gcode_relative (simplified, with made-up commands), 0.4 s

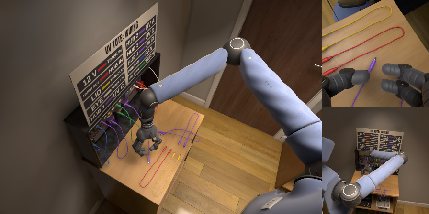R 673 5 85, -29 19 -94, 29 95 10, 19, tips 0 -21 158, 15 20 160, -15 20 160. Base. Camera 311 341 1132, 41 -45 -79, -68 -73 7

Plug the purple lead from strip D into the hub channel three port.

G91 G1 X-8.9 Y-1.9 Z-52.9 A0.4 B1.2 C-4.8 S19.1
